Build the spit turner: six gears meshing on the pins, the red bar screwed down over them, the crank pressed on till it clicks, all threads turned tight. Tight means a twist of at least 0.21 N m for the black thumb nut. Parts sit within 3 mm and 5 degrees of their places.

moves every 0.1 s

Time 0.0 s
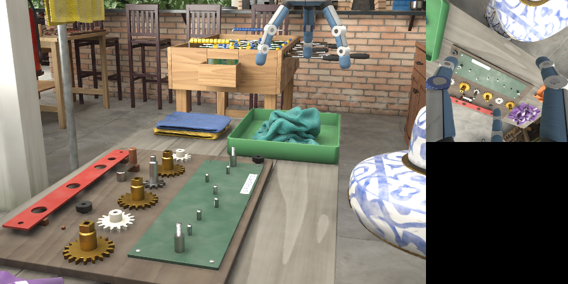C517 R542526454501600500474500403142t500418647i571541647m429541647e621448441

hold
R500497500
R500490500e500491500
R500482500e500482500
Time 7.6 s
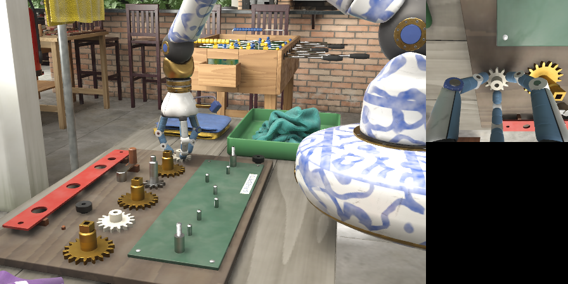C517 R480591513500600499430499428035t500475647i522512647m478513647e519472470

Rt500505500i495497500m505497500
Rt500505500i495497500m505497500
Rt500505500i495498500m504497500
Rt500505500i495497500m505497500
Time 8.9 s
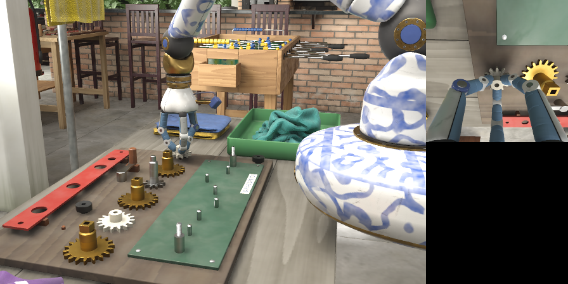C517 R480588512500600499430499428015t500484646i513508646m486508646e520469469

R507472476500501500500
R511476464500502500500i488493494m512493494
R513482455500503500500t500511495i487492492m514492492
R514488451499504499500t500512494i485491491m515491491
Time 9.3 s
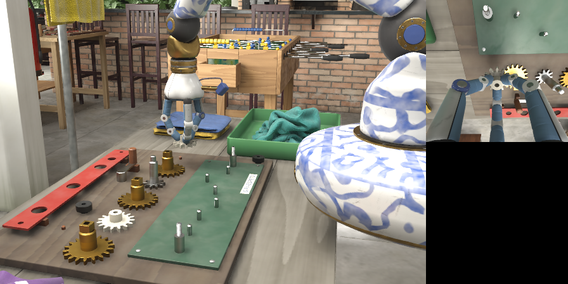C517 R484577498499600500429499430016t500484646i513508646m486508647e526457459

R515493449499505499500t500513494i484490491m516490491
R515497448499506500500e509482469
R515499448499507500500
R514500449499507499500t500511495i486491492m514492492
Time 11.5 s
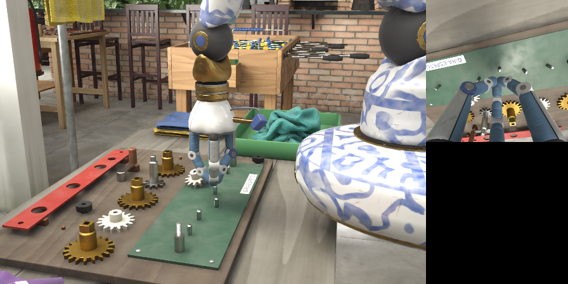C517 R501581446503600500417502444000t500492647i506504647m493504647e532445430

R481498535506491487500t500481500i517509500m484509500
R479500540508489484500t500482500i517510500m484510500
R480500540509489483500
R483501533507492488500
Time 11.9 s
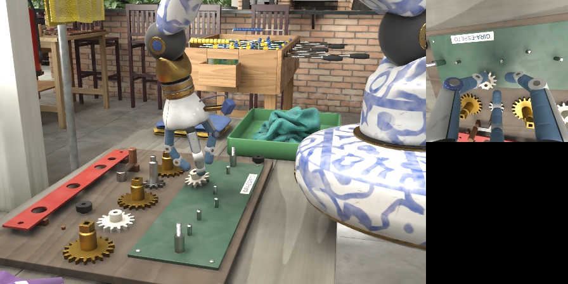C517 R492581462524596512430526433037t500473647i523513647m477513646e521454428

R487502526505495493500
R493503516503497497500
R497504507
R499504502
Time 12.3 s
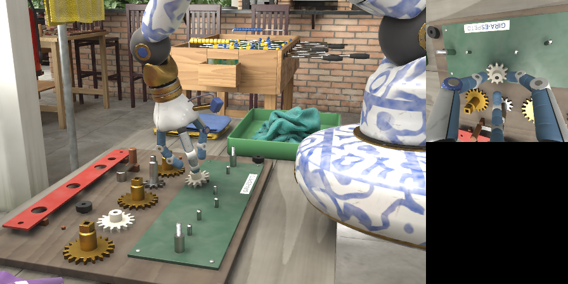C517 R490582468528595516434531432040t500472647i524514647m476514646e516460429

R500502501
hold
hold
hold
R502503501
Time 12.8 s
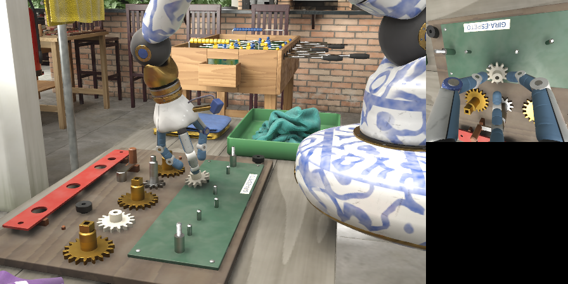C517 R490583468527595516433531432040t500472647i524514647m476514646e516460429

R503506502
R504509502499501500500
R504511502
R503510501
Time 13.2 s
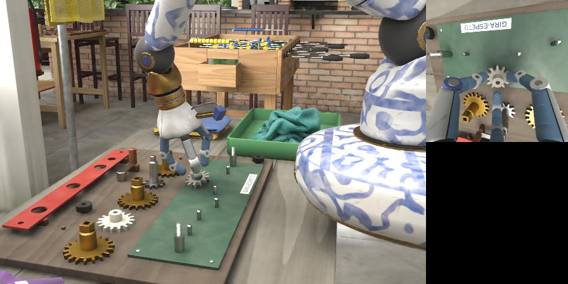C517 R491587469528595515433530432040t500472647i524514647m476514646e514462431

R501507500
hold
hold
hold
Rt500505500i496498500m504498500
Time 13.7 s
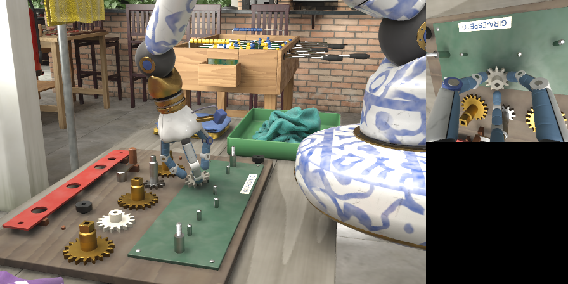C517 R491588469528595515433530432039t500473647i524514647m476514646e513463431

hold
Rt500505500i496498500m504498500
Rt500505500i496497500m504498500
Rt500505500i496497500m504498500
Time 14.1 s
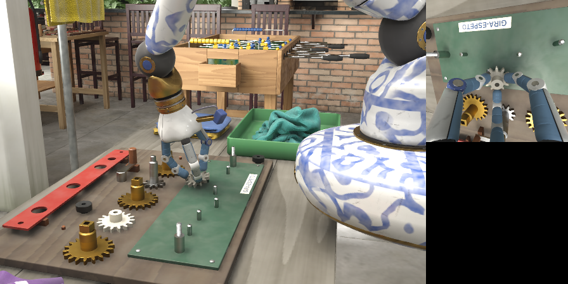C517 R491588469528595515433530432028t500479647i519511647m481512646e513463431

Rt500505500i496497500m504497500
Rt500505500i496498500m504497500
Rt500505500i495498500m504497500
Rt500505500i495498500m504498500
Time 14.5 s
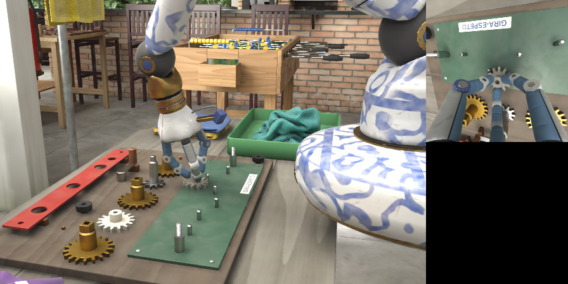C517 R491588469528595515433530432017t500486647i515508647m485509647e513463431

Rt500505500i495497500m504498500
Rt500505500i500500499m500501500
Rt500505500
Rt500506500i500501499m500501499
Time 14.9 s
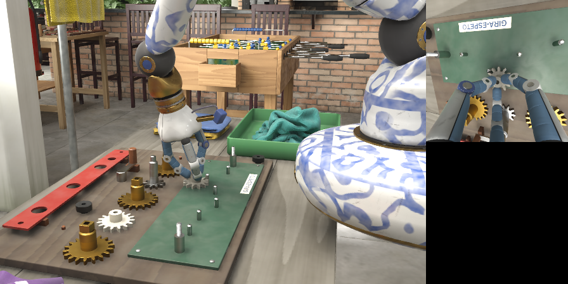C517 R491588469528595515433530432014t500490647i515508647m484509647e514463431

Rt500506500
Rt500503498i495497498m506496498
Rt500507494i489493494m512493494
hold
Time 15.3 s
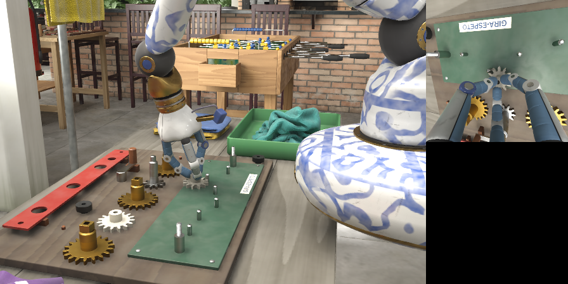C517 R491588469528595515433530432010t500492646i514507646m486508646e514463431

Rt500506497i492496496m508495496
R500498500t500507496i491497496m509495496
R500493500t500508496i490496496m510495495
R503488495t500509495i490496495m511494494
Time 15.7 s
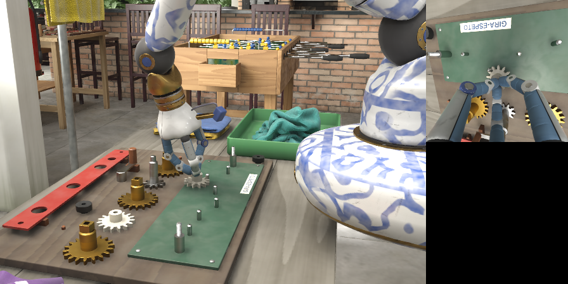C517 R491586469527595515433530432000t500496644i509506644m491506644e514462431

R507486487499501501500i493496496m508496496
R510487476497505506500t500504498
R515492465494510512500t500499503i501500503m499500503
R518496460492512515500
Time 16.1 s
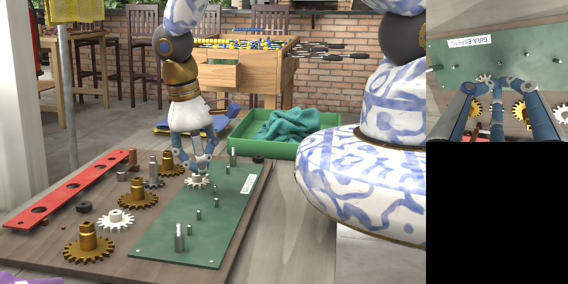C517 R496582457517598508424518438002t500495646i509506645m491506646e522453429

R518498461493512515500t500500502i500499502m501499502
R516500467495510513500i497497500m504497500
R512500475496506508500i496497500m505497500
R506500488498503503500i495497500m505497500
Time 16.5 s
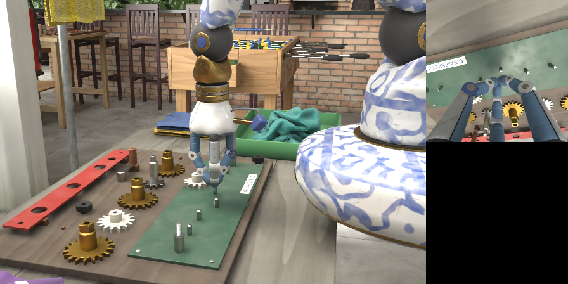C517 R502582444502600500415502447001t500494647i509505648m492505648e532445430

Ri496498499m504498499
Rt500505497i494497496m507496496
R500500500500500500500i494497496
hold
Rt500505498
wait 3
R500499501i495497497
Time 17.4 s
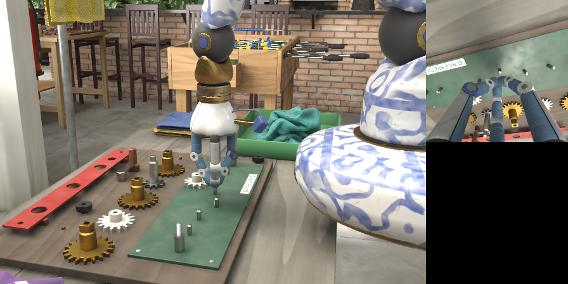C517 R502582444502600500415502447000t500495647i507505647m493505648e532445430

R498498506500498500500t500501498i498499498m503498497
R495498513500495500500t500490500i506504500m494504499
R491499525500483500500t500480500i515508500m485509500
R488499535499470500500t500479500i516509500m483510500
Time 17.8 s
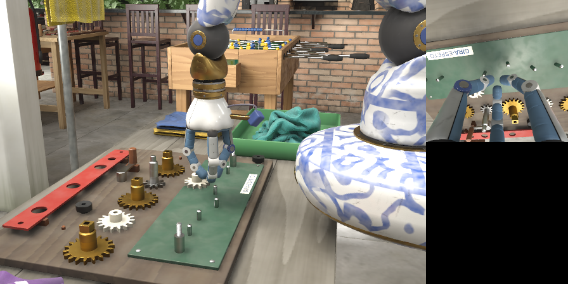C517 R499581452502600500426501433020t500481647i515509647m485509647e532446434

R487500539499463500500
R487501538499462501500
R489502532500472501500m498501500
R491504526500483500500
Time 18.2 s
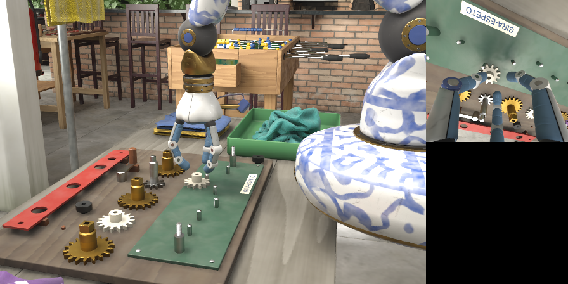C517 R493582467501600499464499407040t500472647i524514647m476515647e531449448

R494506515500492500500
R498506506
R500504502
R500502500
